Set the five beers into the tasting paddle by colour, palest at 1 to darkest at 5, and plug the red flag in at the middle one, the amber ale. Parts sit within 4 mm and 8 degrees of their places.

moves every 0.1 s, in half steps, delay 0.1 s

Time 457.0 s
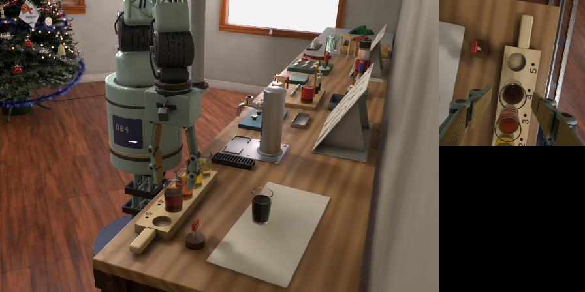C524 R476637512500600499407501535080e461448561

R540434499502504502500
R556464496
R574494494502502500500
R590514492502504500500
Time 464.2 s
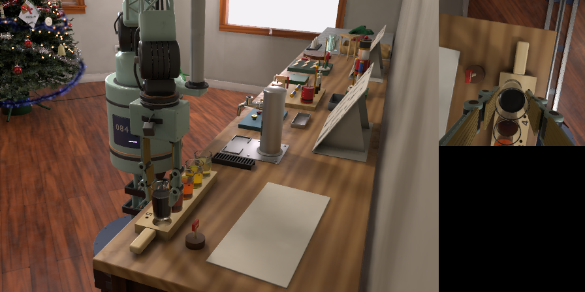C524 R469643496500600500406500535051e457455552

R498526500
R498524500
R500522500
hold
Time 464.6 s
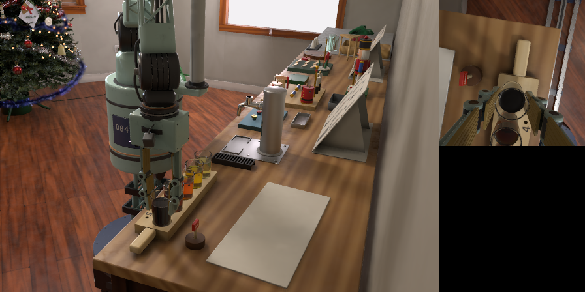C524 R469649496500600500406500535051e457459548

R500502500
hold
R500500500
hold
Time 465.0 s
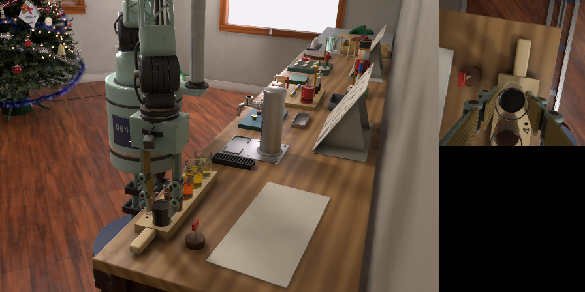C524 R469650496500600500406500535051e458460547

hold
hold
hold
hold
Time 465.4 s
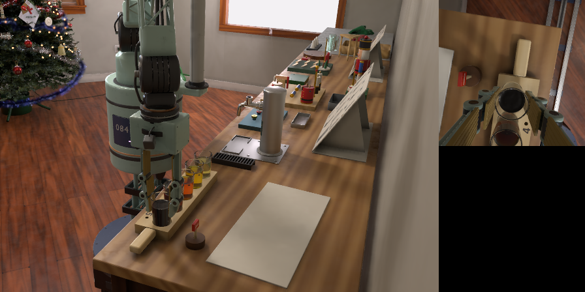C524 R469650496500600500406500535051e458460547

hold
hold
hold
R500500500500500500528
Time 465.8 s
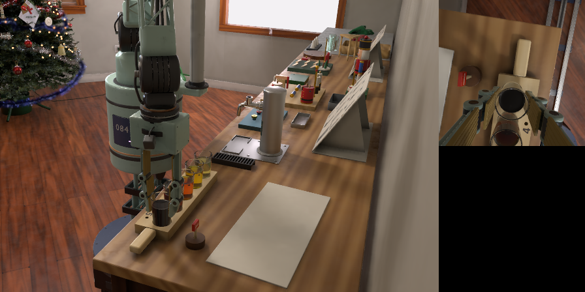C524 R469650496500600500406500535051e458460547

hold
hold
hold
hold
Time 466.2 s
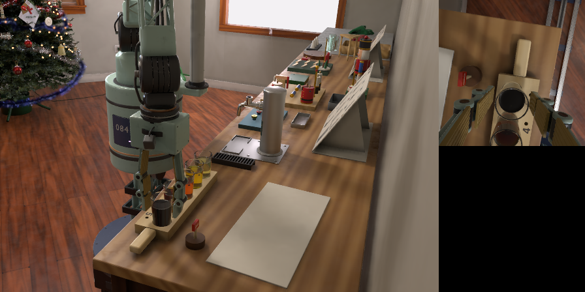C524 R469650496500600500406500535079e458460547

hold
hold
R500490500
R500474500
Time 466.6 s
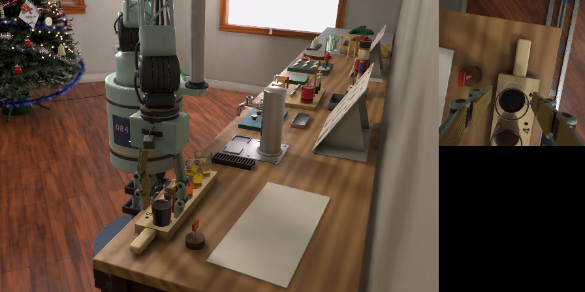C524 R469650496500600500406500535080e458460547

R500450500500496500500
R502430500500488500500
R504428499500478500500
R505442495502468500468
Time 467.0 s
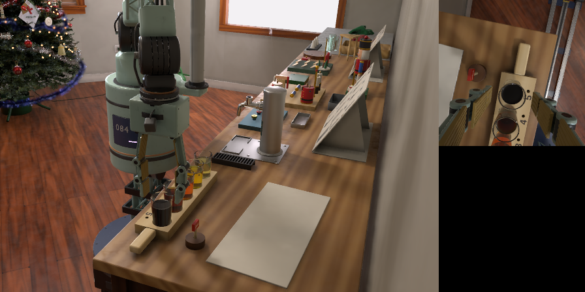C524 R469637496500600499404500529080e456453554

R509460493502464500500
R511472492502462500500
R515484490500462500500
R518498487500464500500
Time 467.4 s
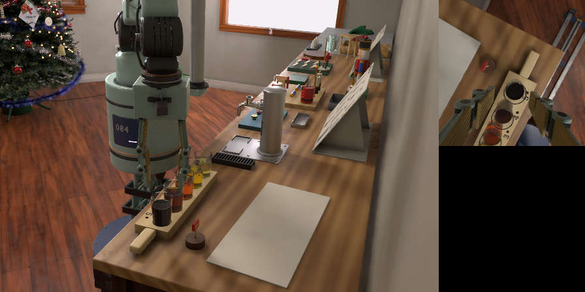C524 R472629495500600500400500501063e456448560

R522508485500464500500
R522510485500462500500
R520510487500462500500
R520512487500464500500
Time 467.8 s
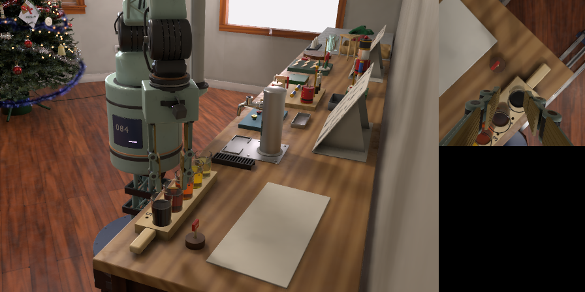C524 R476630492500600500404500473048e458450558

R522512485498464500500
R522510487498464500500
R520508487500464498500
R520512485500464498500
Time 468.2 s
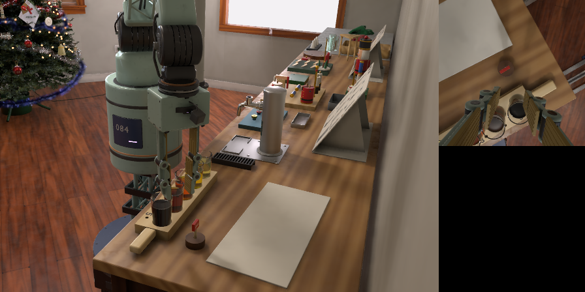C524 R481632489499600500415500447048e462453556

R520514485500464498500
R521512489498462500500
R518512487498462500500
R520514487500464498500
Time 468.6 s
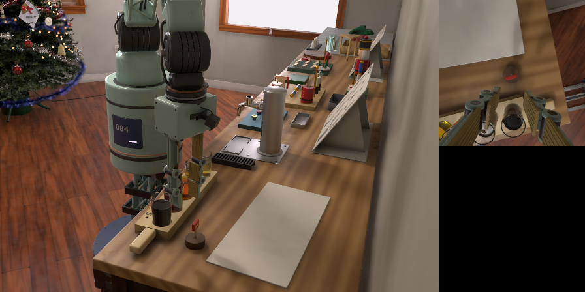C524 R485635486499600500434500425048e465456553

R518518487500464498500
R515520490500464500500
R513522492498468500500
R509522495498476498500
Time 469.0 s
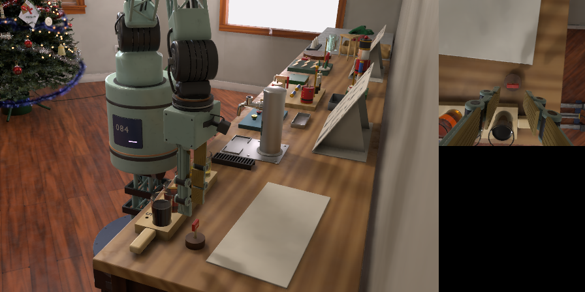C524 R489639483499600501457500410048e467460550

R504516499498486498500
R500508500
R500502500500500500500
hold
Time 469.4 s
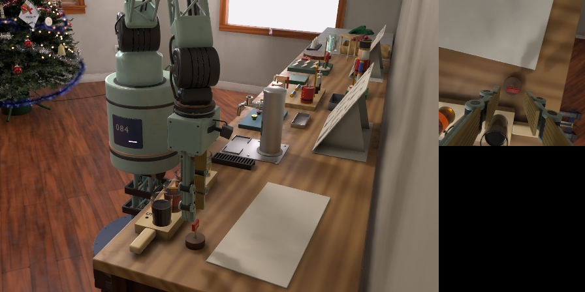C524 R490642483500600500466500406048e469462548

hold
R498508500
R498522500500500500492
R500536498
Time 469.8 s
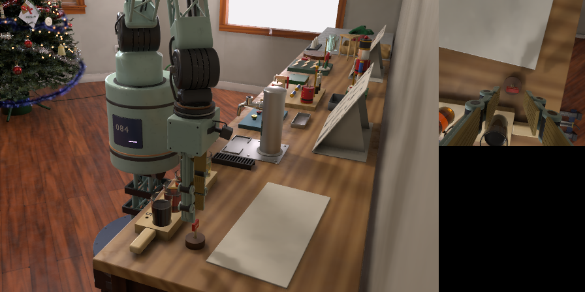C524 R490644483500600500466500406048e469462548

R500544498
R500544498
R500536500
R500522500
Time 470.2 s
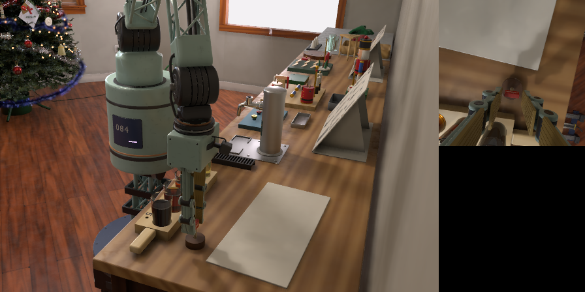C524 R490653482500600501466500406040e470468543

hold
hold
R500498502500500500472
hold
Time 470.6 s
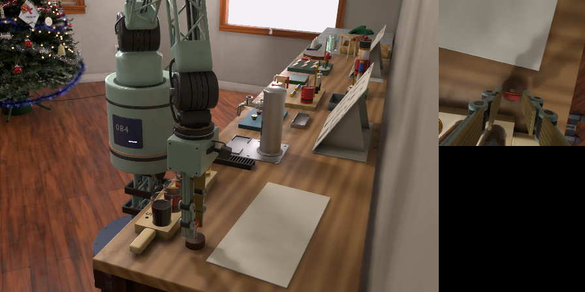C524 R490655482500600500466500406040e471470541

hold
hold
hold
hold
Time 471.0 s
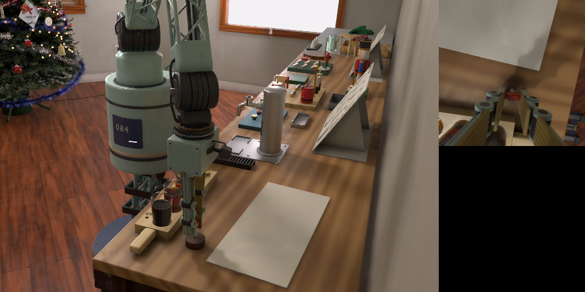C524 R490655482500600500466500406026e471470541

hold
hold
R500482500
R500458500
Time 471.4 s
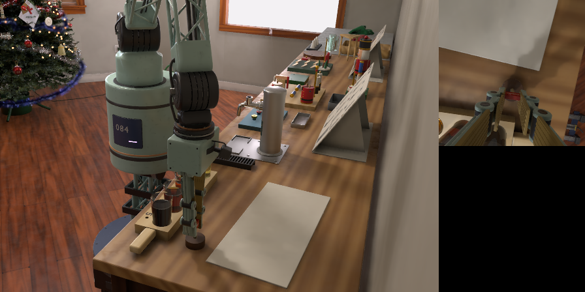C524 R490654482500600500466500406026e471470541

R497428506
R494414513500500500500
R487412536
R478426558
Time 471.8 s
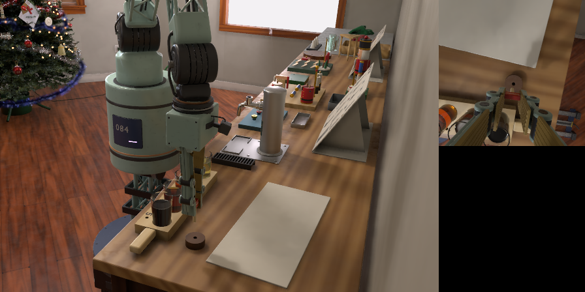C524 R489638485500600499466499406027e468460550

R468446579
R464460592
R463468598
R461468600
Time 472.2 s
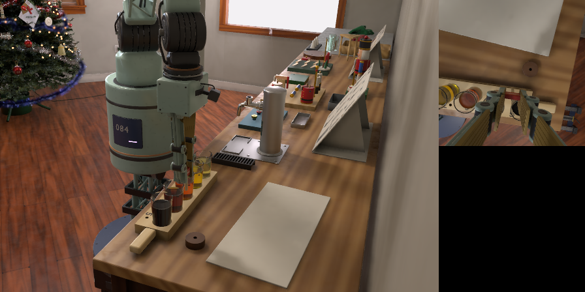C524 R482627502501600498466498406026e462445565

R461470598
R464472594506502501500
R469488581
R474512564
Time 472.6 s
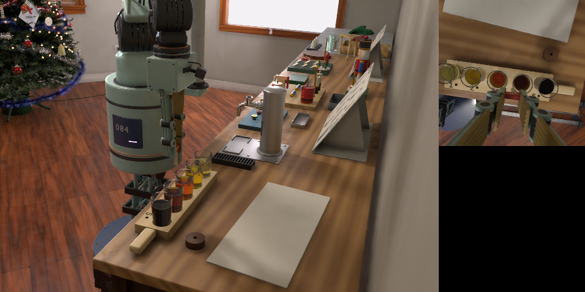C524 R474620523501600498465498406026e457434580

R482550545
R486582532
R493598519
R495592511
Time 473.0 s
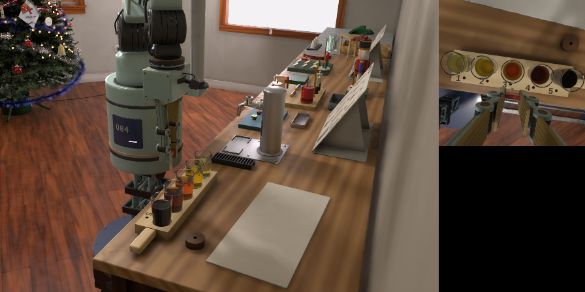C524 R470633532500600501465501406026e457437576

R499570504
R498546502
R500520502
R500506500
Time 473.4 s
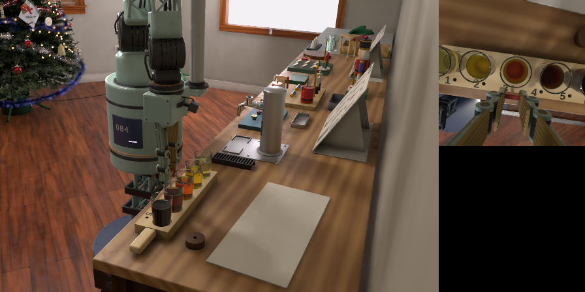C524 R470647533500600501465501406026e461447562

hold
hold
hold
R500504500
